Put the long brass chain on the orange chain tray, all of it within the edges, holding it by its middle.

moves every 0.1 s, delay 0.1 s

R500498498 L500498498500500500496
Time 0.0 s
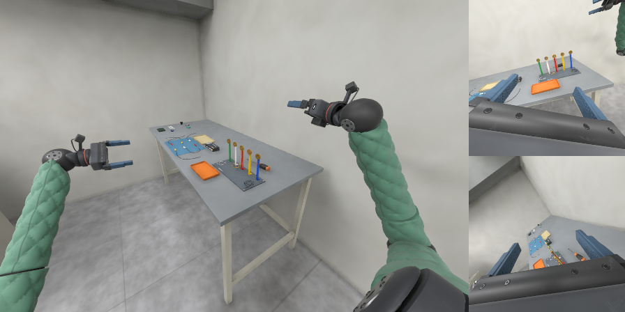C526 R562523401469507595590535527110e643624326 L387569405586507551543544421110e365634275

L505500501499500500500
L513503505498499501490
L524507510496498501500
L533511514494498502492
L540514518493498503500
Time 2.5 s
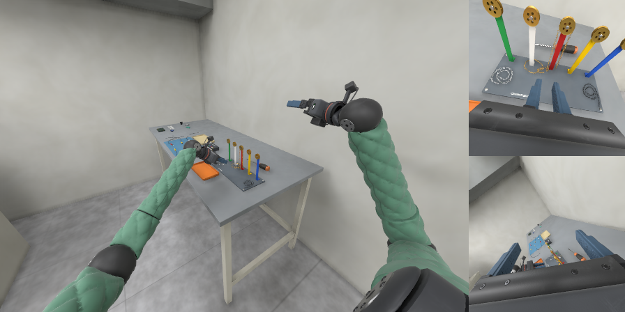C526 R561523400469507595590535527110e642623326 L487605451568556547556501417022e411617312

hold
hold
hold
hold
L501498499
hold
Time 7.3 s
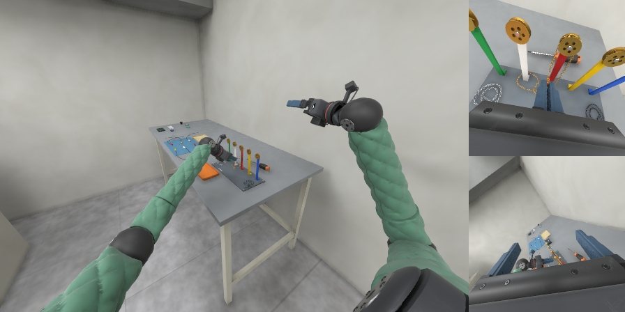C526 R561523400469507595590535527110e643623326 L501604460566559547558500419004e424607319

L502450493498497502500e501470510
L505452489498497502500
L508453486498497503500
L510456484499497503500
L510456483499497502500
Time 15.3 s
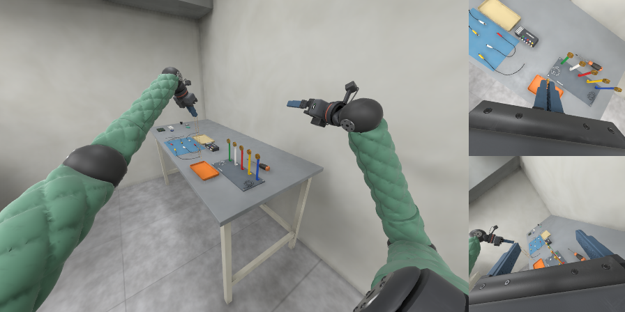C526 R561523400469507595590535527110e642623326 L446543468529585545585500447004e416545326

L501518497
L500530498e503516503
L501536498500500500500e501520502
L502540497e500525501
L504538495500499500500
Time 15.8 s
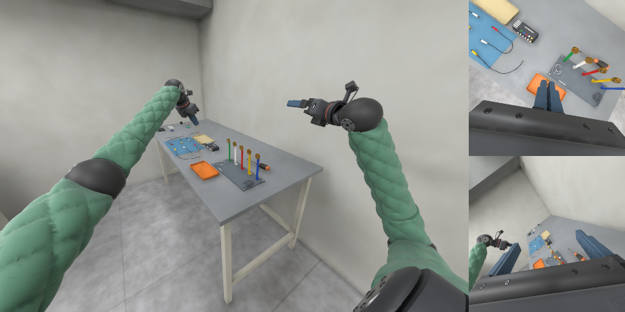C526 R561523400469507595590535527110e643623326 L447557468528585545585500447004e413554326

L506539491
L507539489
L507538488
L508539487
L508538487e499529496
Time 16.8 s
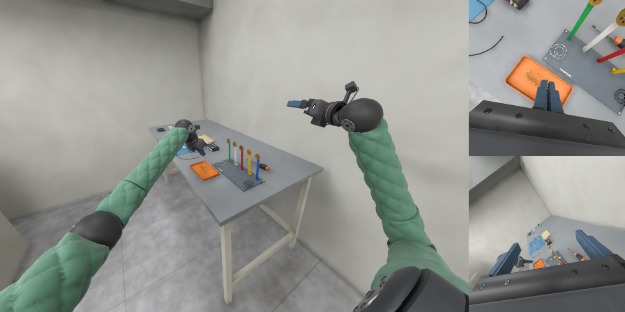C526 R561523400469507595590535527110e642623326 L455603458528585545585500448004e403596318

L508534488e501521494
L506531490
L505528492
L503522494
L502519495
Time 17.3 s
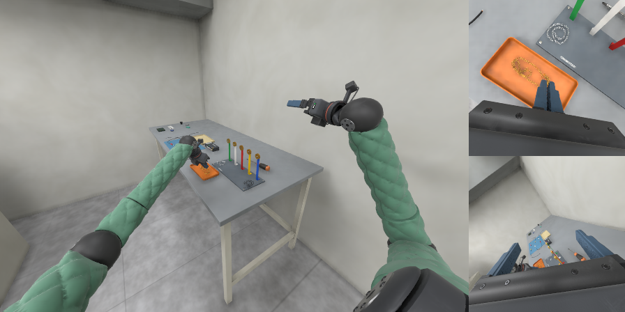C526 R561523400469507595590535527110e643623326 L458618454528585545585500448004e402606314

L501514496
L501507497
hold
L500499499
hold
hold
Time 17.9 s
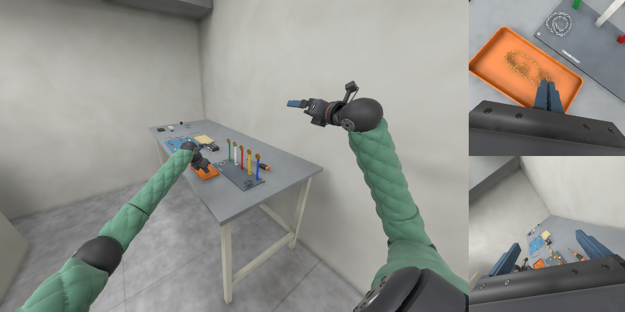C526 R561523400469507595590535527110e643623326 L458624453528585545585500448004e402610313

L500498499500500500527
hold
hold
hold
L499496498
L498490496
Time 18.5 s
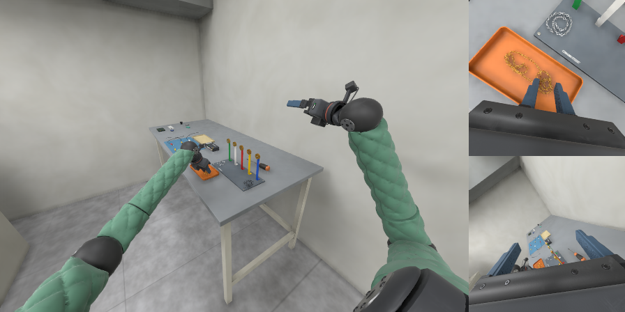C526 R561523400469507595590535527110e643623326 L458624453528585545585500448031e402610313

L497483494
L496476492
L495471490500500500504e495488503
L493467488e495489503
L491464486500500500512e499494502
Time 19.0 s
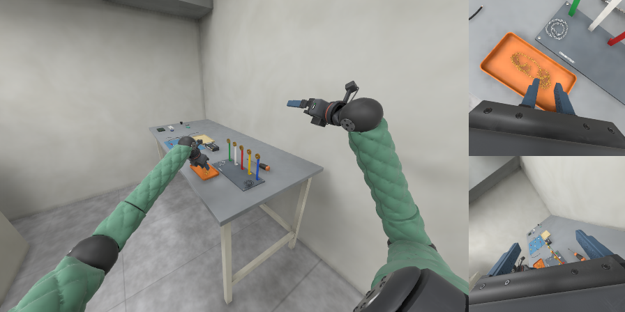C526 R561523400469507595590535527110e643623326 L457615451528585545585500448031e399608313

L490462484e503498502
L490458482500501500505e505498503
L491461483e506498503
L492467485500500500503e506497504
L494475489e506496504
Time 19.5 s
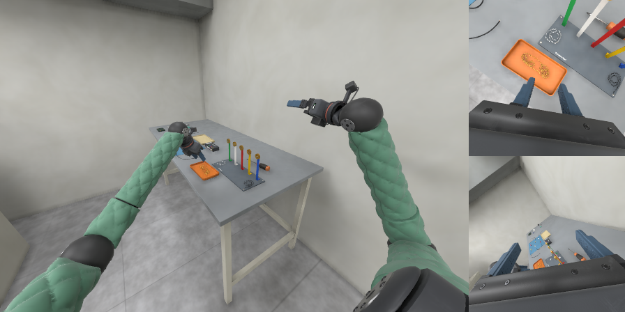C526 R561523400469507595590535527110e643623326 L452595443528585545585500447048e398607313

L496482492e505496503
L497490495
hold
hold
hold
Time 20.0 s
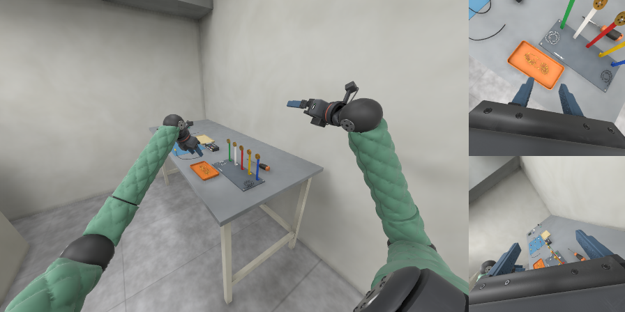C526 R561523400469507595590535527110e643623326 L450588440528585545585500447051e398606313

hold
hold
hold
hold
hold
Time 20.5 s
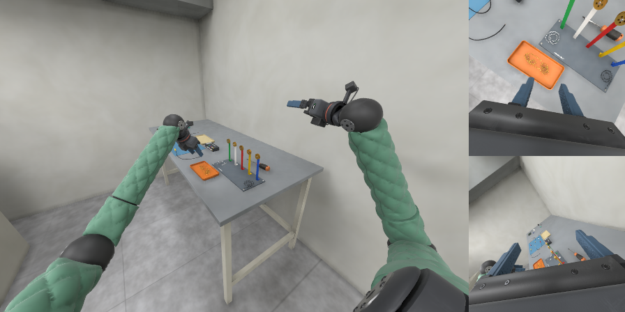C526 R561523400469507595590535527110e643623326 L450588440528585545585500447051e398606313

hold
hold
hold
hold
hold
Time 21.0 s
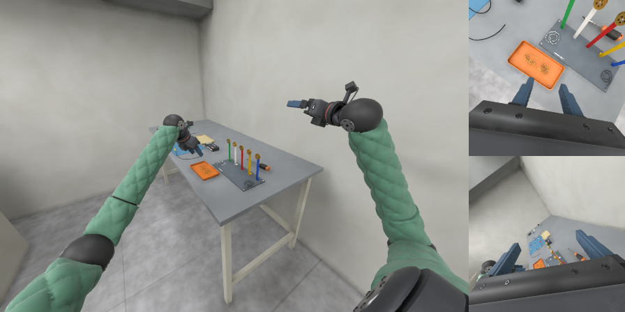C526 R561523400469507595590535527110e643623326 L450588440528585545585500447051e398606313

done
